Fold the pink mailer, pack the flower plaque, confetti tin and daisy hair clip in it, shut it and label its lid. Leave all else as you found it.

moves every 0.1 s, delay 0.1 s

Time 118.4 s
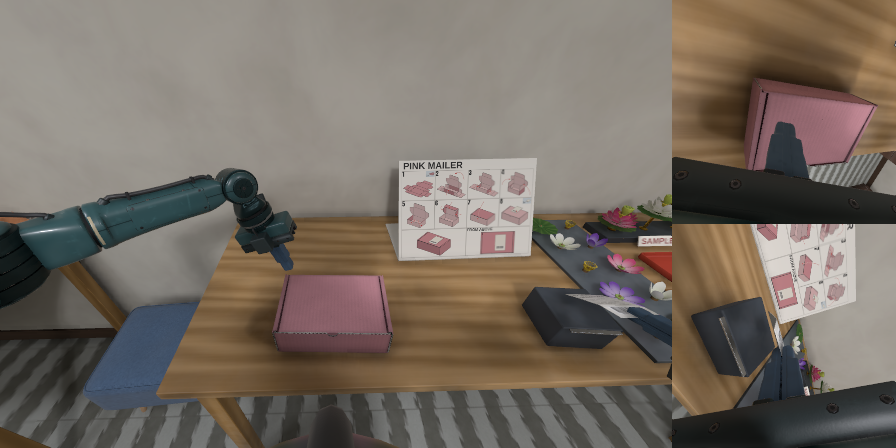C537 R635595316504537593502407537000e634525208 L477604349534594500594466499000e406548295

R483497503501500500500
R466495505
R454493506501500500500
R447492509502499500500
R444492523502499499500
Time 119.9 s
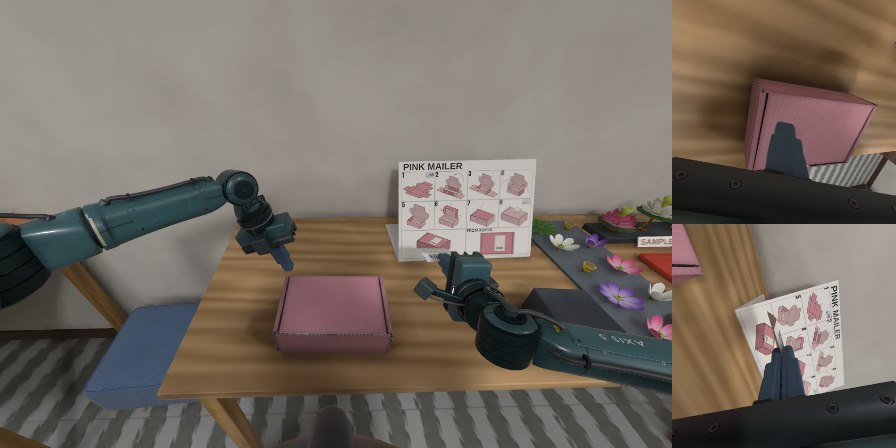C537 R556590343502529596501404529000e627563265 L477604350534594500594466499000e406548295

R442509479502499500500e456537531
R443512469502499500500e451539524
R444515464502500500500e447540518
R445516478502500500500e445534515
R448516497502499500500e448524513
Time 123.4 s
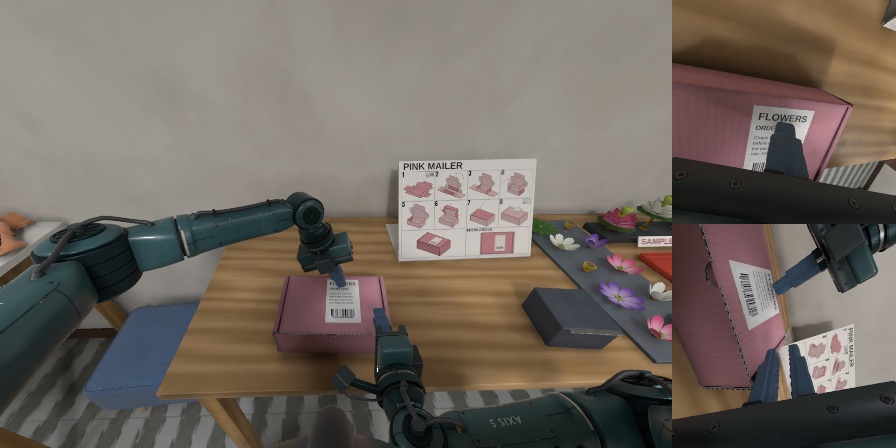C537 R527608322493524597499403524013e602590273 L507614346534594500594466500000e427554303

R543497514500493500500 L499503479
R543497514500493500540 L500511489
R539498512499494500540 L500513496
R531498510499495500540e522469481 L500510499
R517499506500497500532e511482491 L500506500
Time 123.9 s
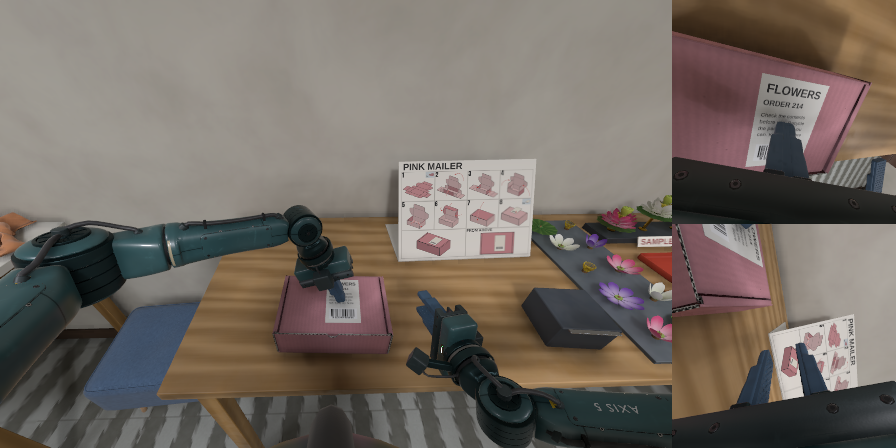C537 R549606330481524595496403524033e627569261 L507618339534594500594466500000e423555302

R506501502 L500504500
L500496497
L500488492
L500487482
L499494475
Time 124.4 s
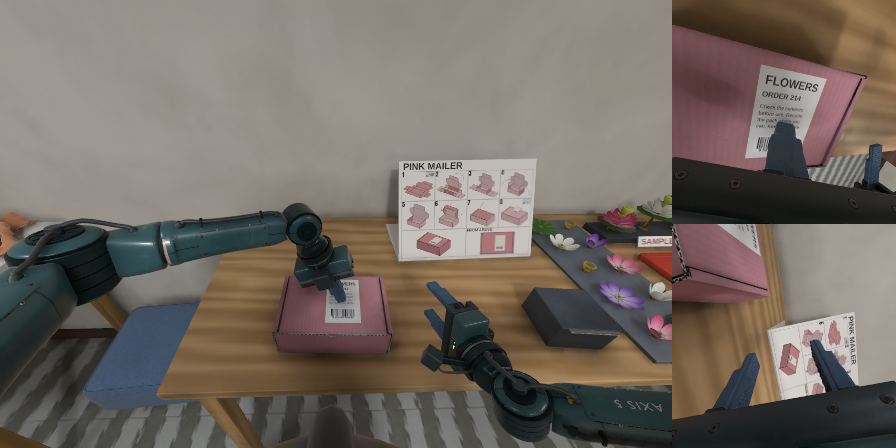C537 R552606331480524595495403524060e630564258 L507614336534594500594466500000e422554302

L499504480
L500511490e498501499
L500513496
L500511499
L500507500
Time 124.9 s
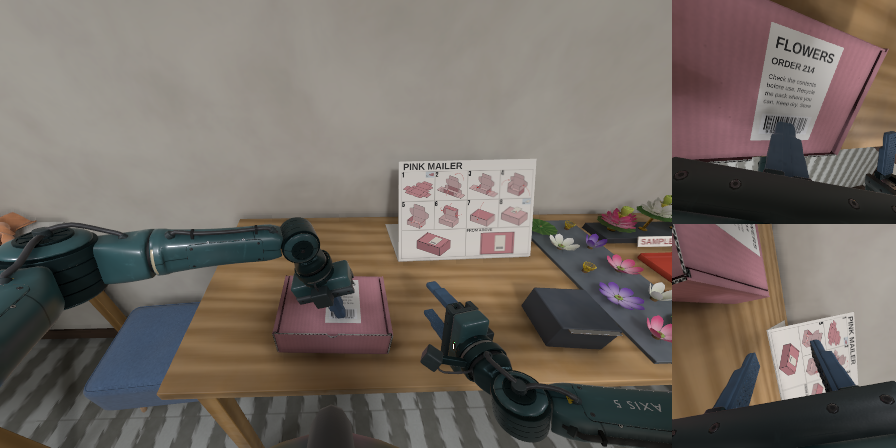C537 R552606331480524595495403524060e630564259 L507618329534594500594466500000e419554301

L500503500
L500488500500500502500
L497470500500500504540
R500499500 L483460501500500505540
L466463502500500505540
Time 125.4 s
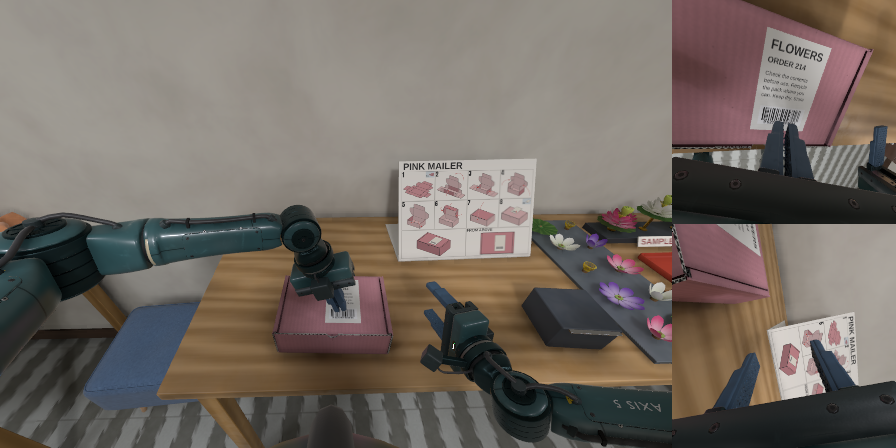C537 R551606331480524595495403524060e630564259 L505609328531595500595469500008e419551301

L454471504500501505540
L447479504499501505538e466484483
L445482504499500505500e467484481
L446483504500500505500e468487479
L452485503500500505500e475490481
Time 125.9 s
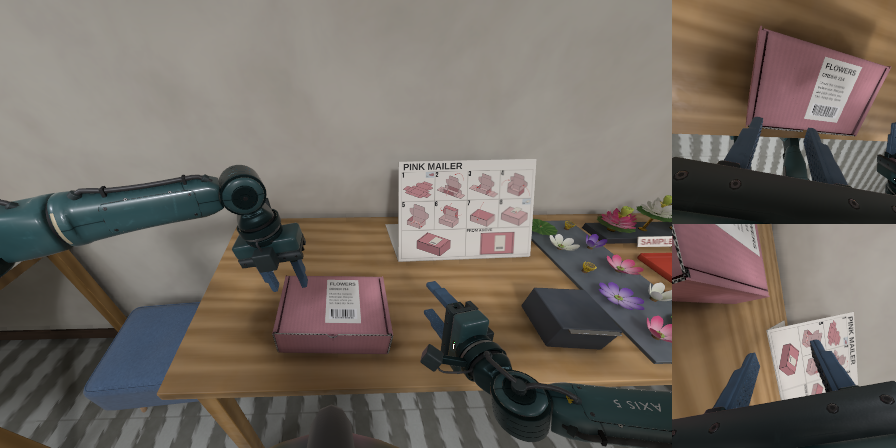C537 R552606331480524595495403524060e630564259 L478595330522598500598478500053e403541294

L461487502499500504500
L478493501
L493498501500500501500
hold
hold
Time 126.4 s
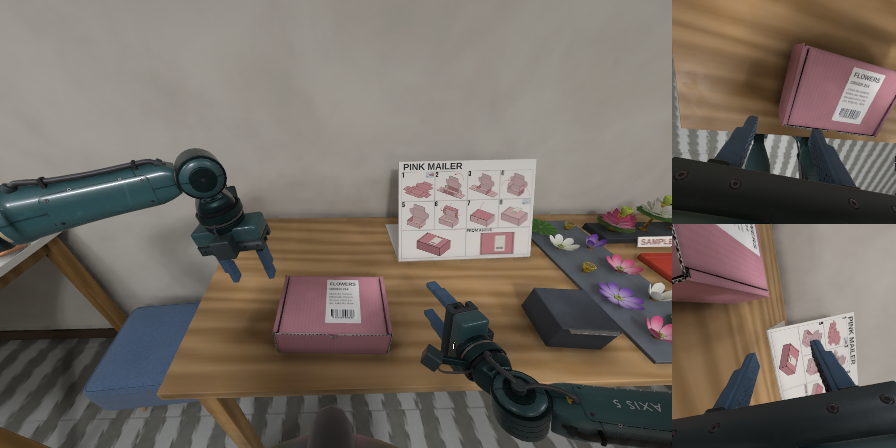C537 R552606331480524595495403524060e630564259 L464591331518598500598482500060e394538287

hold
hold
hold
hold
hold
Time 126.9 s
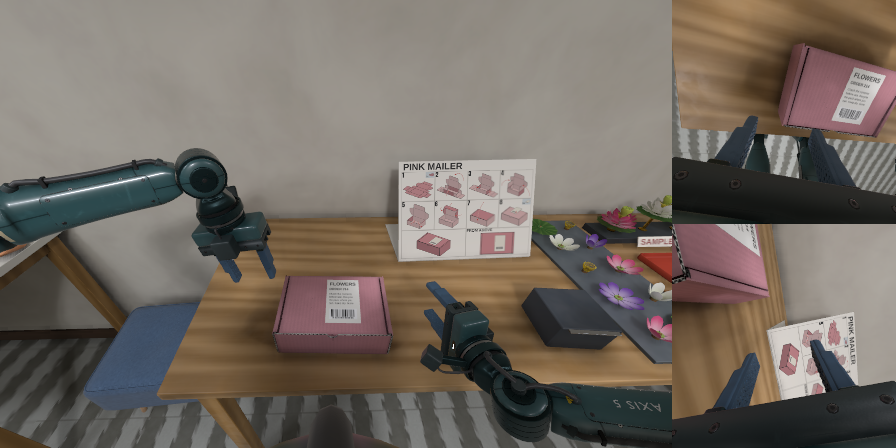C537 R552606331480524595495403524060e630564259 L465591331517598500598483500060e394538287

hold
hold
hold
hold
hold
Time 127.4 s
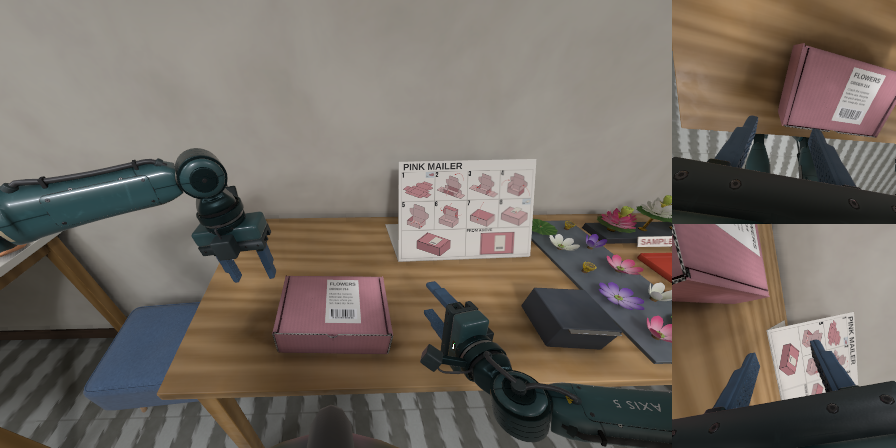C537 R552606331480524595495403524060e630564259 L465591331517598500598483500060e394538287

done
